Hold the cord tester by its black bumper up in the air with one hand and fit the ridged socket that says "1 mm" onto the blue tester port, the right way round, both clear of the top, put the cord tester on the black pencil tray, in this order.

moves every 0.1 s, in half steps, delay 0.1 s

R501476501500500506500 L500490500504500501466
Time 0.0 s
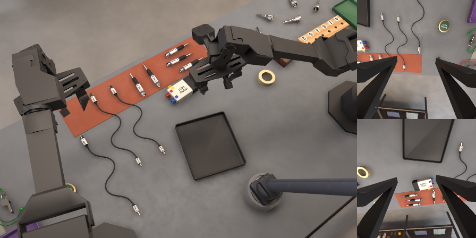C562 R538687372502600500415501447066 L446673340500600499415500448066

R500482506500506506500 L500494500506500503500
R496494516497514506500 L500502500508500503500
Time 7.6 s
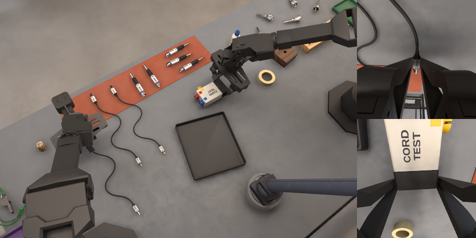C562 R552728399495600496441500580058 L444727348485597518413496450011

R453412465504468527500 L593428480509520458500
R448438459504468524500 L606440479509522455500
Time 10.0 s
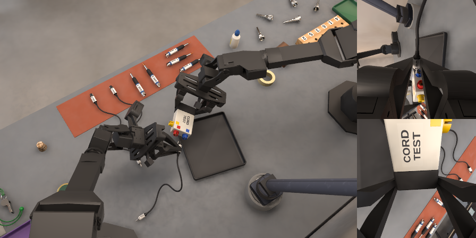C562 R519712369460591485409463517058 L515705329584554500446584494011

hold
R493468499
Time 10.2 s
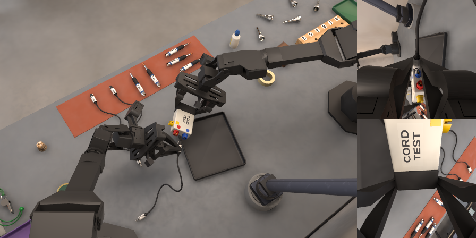C562 R519711369460591485409463517058 L515705329584554500446584494011

hold
hold
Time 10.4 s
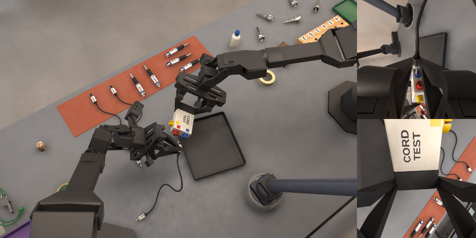C562 R519711369460591485409463517058 L515705329584554500446584494011

L508504503501502493500
L514516506501504487500
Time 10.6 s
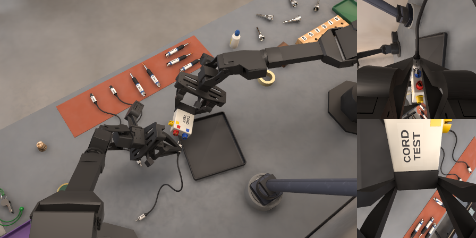C562 R519711369460591485409463517058 L515705329584554500446584494011

L518520513501506484500
L518518518503504486500
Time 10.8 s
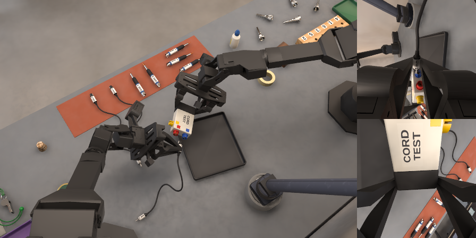C562 R519711369460591485409463517058 L516706330585552500448585495011

L513508521503504489500
L508500523504502490500
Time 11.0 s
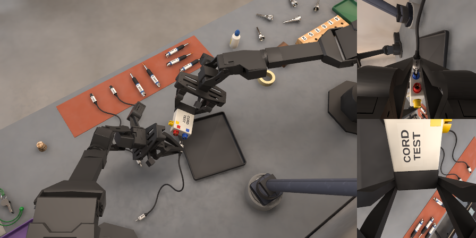C562 R519711369460591485409463517058 L517708330587549499451587495011

hold
L503492514
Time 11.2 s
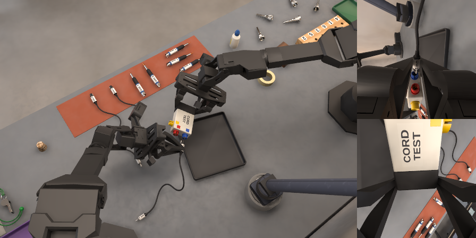C562 R519711369460591485409463517058 L518709332588547498453588496011

L501490510
L501488507
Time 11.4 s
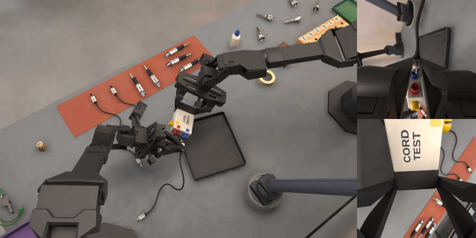C562 R519711369460591485409463517058 L518709332589546498454589496011

hold
hold
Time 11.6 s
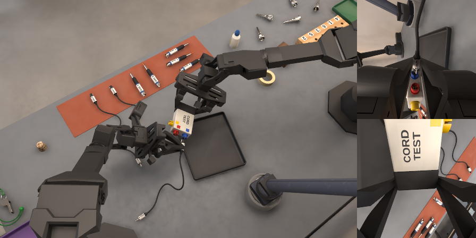C562 R519711369460591485409463517058 L518709332589546498454589496011

hold
hold
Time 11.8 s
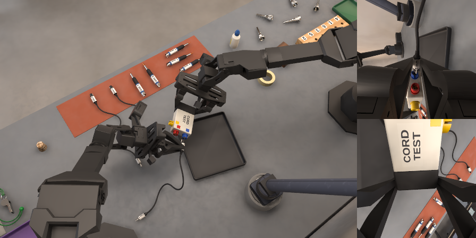C562 R519711369460591485409463517058 L518709332589546498454589496011

hold
hold
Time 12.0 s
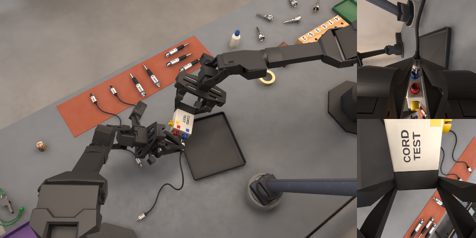C562 R519711369460591485409463517058 L518709332589546498454589496011

L503486508504498499500
L506484511504496496500
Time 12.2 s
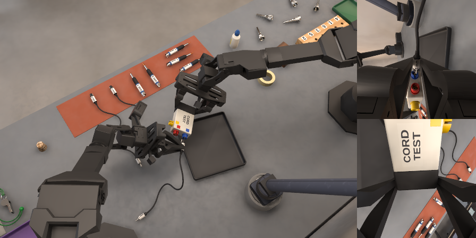C562 R519711369460591485409463517058 L518709332589546498454589496011

L507484513
L506486514506496497500
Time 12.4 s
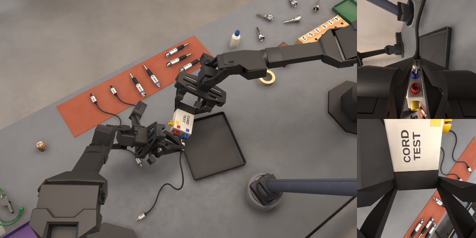C562 R519711369460591485409463517058 L518709332589546498454589496011

L506490514506496500500
L504492516506494500500
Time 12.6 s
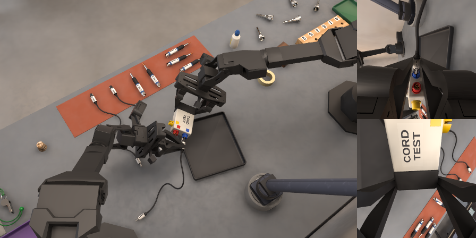C562 R519711369460591485409463517058 L519709333589545499455589495011

L504492516
L504490516506494500500
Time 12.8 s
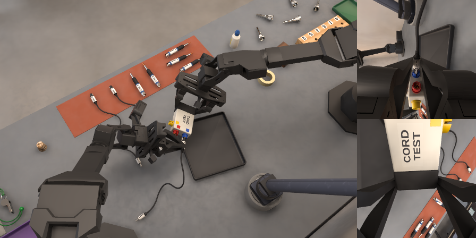C562 R519711369460591485409463517058 L519709333589545500455589495011

L504490513506496500500
hold
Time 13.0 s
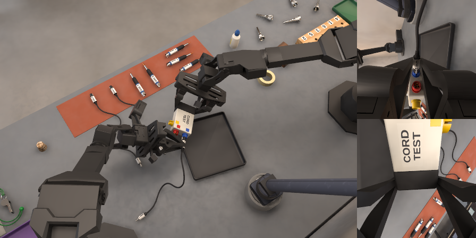C562 R519711369460591485409463517058 L519709334589546501455589495011

hold
hold
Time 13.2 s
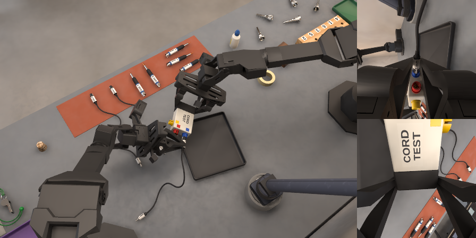C562 R519711369460591485409463517058 L519709334589546502454589495011

hold
R496466473496498510500 L501488518504496499500
R497460455493494510500 L500490528504494499500
R499458442 L499490535504492499500
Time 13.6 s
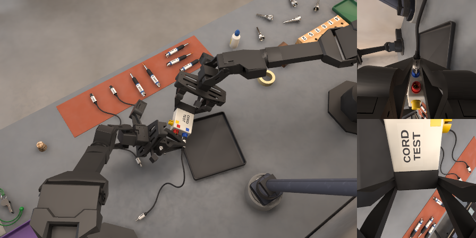C562 R519711369460590485409462517058 L519709335589546502454589495011

R500454432490492510500 L499488541506490497500
R500454429
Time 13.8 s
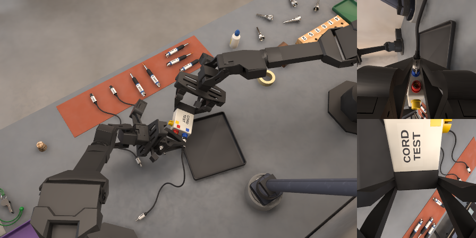C562 R519711369460590485409462516058 L519709335589546502454589495011

L497486537
hold
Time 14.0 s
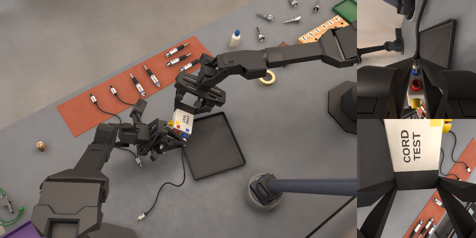C562 R519711369460590485409462516058 L519710336589546502454589495011

hold
R500454429
R500456435 L496486533
R497462463494498508500 L499488524504494499500
R496468493499500507500 L500490514504498499500
R494470506500502506500 L501492510504500499500
R494470511 L503492506504502499500
R494470506 L503490508504500499500
R494468500 L501490510
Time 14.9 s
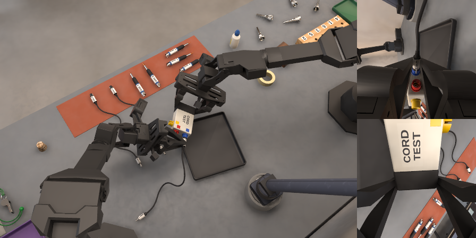C562 R519712369460590485409462517058 L520710336589546502454589495011

R496468499499500507500
R494468497
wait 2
L501490510504500499529
L499488510
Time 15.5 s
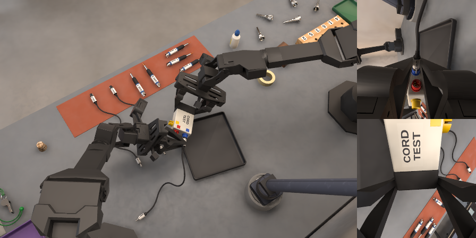C562 R519712369460590485409462517058 L520710336589546502454589495011

L486478503
L467468496
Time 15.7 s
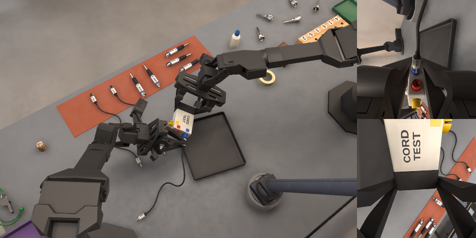C562 R519712369460590485409462517058 L520710336589546502454589495020

L449454497507500499500
R497466497500500506500 L438444500
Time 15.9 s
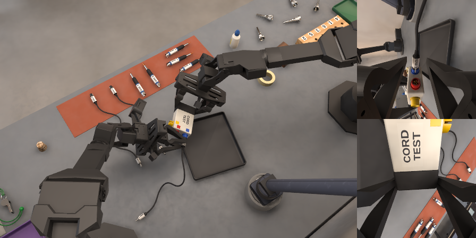C562 R519712369460590485409462517058 L517709335589546501454589494040

R516460493501498501500 L439446501511498500500
R541454487501498493500 L446452503
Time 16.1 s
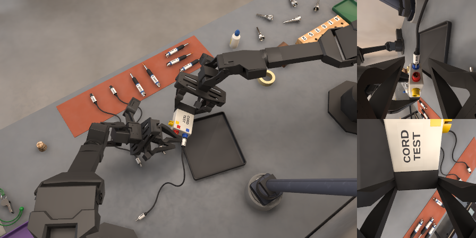C562 R519712369460590485409463517058 L514707335589546502454589494040

R572456482503498480500 L462458504
R593454477504496473500 L475466506508500500500
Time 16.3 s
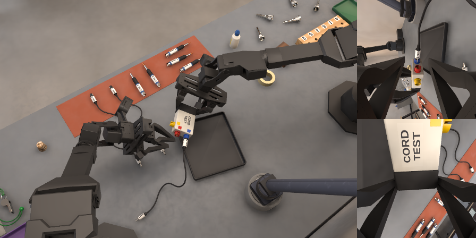C562 R522714368466593486407468516058 L508704334589546503454589495040

R602464475504496470500
R599486475504496470500
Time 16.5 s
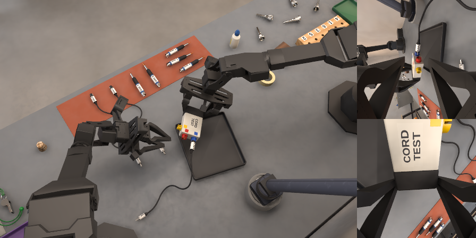C562 R528714367473595486404475515058 L507704334589546503454589495040

R578526482503496472500 L496476507
R554556489503496475500
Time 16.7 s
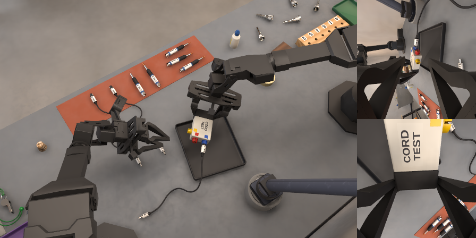C562 R536716365484598487402485514058 L506703334589546502454589495040

R530560493503496483500
R514564494501498487500
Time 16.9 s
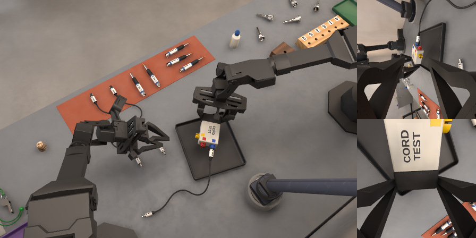C562 R541721364492599488401494512058 L506703334589546502454589495040

R507552496
R500536497
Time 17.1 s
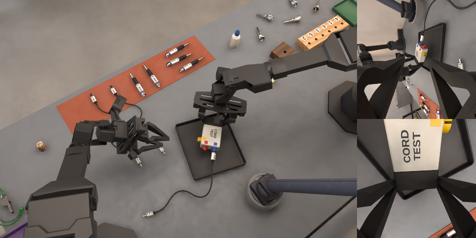C562 R543726364496599489401498512058 L506703334589546502454589495040

R497524497
R497516497
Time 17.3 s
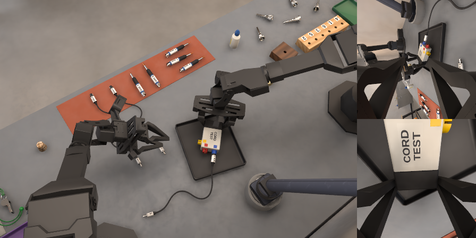C562 R543730364498599489401499512058 L506703334589546502454589495040

R497510497
R500510497
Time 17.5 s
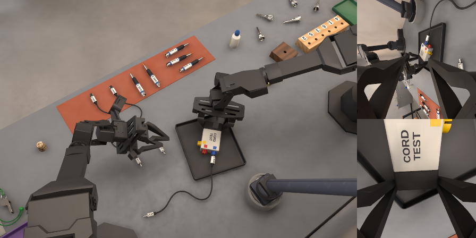C562 R543731364497599489401499512058 L506703334589546502454589495040

hold
hold
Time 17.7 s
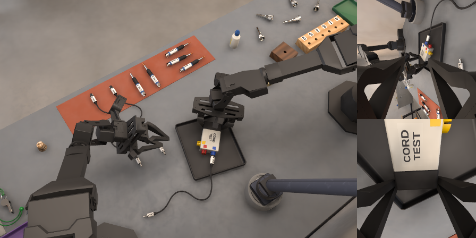C562 R543731364497599489401498512058 L506703334589546502454589495040

hold
hold
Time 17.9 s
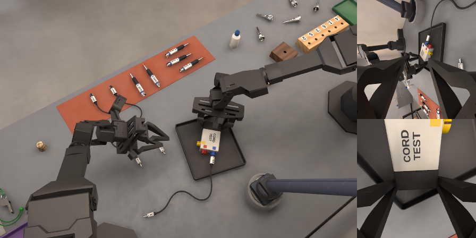C562 R542731364497599489401498512058 L506703334589546502454589495040

R503506497500498500510
R500494497499498501500
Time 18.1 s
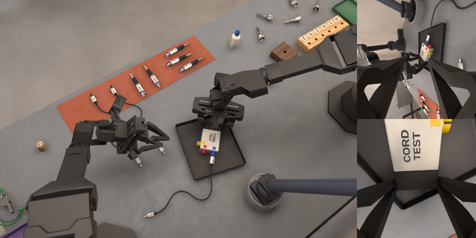C562 R542731364496599489401498512058 L506703334589546502454589495040

R494450497499500507500
R487400499499500513500
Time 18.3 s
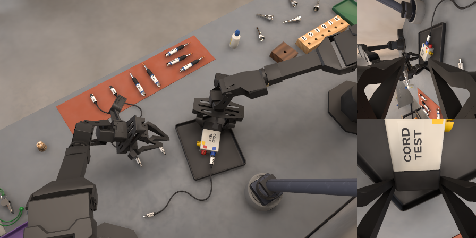C562 R543732364497599489401498512066 L506703334589546502454589495040

R486358497
R483326497499500518500
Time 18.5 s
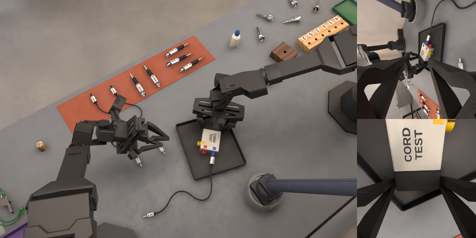C562 R544732364498599489401500512066 L506703334589546502454589495040

R486330497
R492356497
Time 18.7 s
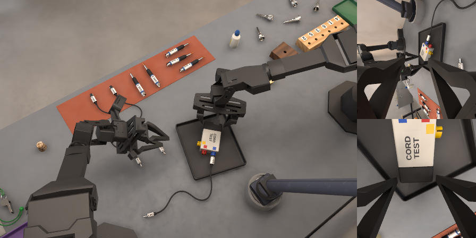C562 R543723364497599489401498512066 L506703334589546502454589495040

R494386497
R494408497
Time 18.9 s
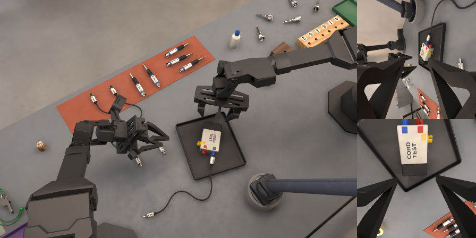C562 R542715364496599489401497512066 L506703334589546502454589495040

R494424497
hold
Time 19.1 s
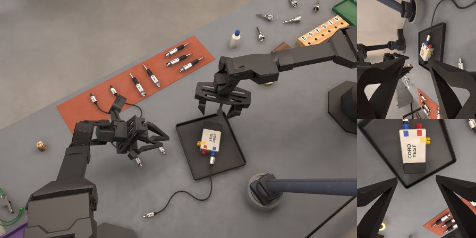C562 R543711364496599489401497512066 L506703334589546502454589495040

hold
hold
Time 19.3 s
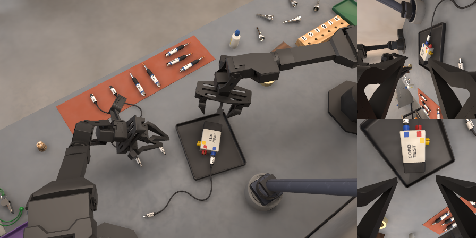C562 R543710364496599489401497511066 L506703334589546502454589495040

hold
hold
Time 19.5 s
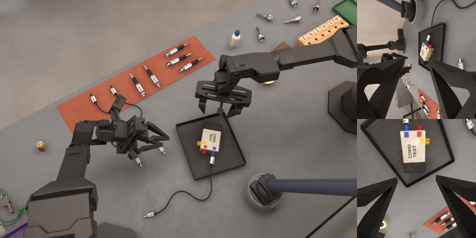C562 R543710364496599489401497511066 L506703334589546502454589495040

hold
hold
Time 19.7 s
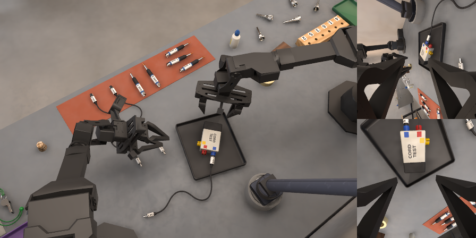C562 R543710364496599489401497511066 L506703334589546502454589495040

hold
hold
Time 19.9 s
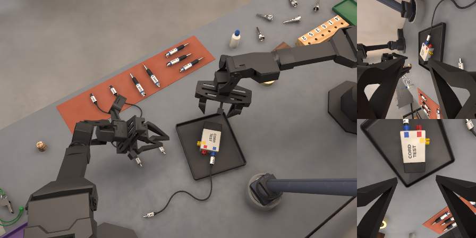C562 R543710364496599489401497511066 L506703334589546502454589495040

hold
hold
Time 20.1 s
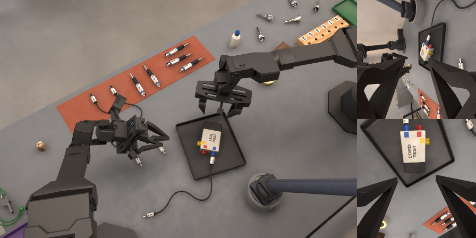C562 R543710364496599489401497511066 L506703334589546502454589495040

done
